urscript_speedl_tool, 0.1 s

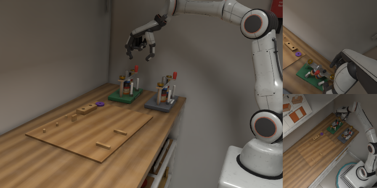R 9 206 1209, 0 100 0, -96 0 28, 41, tips 21 24 169, 21 111 173, 8 61 105, -14 56 92, -31 56 81. Base. Camera 1276, 3 31 95, 100 -9 0

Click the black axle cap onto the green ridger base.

speedl(in_tool([0.034, -0.164, -0.096, 0.00, 0.00, 0.00]), a=5)
rq_move(152)
set_thumb([0.002, -0.012, 0.001])
set_index([-0.002, 0.042, 0.005])
set_middle([0.000, 0.000, 0.000])
set_ring([0.000, 0.000, 0.000])
set_little([0.000, 0.000, 0.013])
set_base([0.000, 0.000, 0.00])
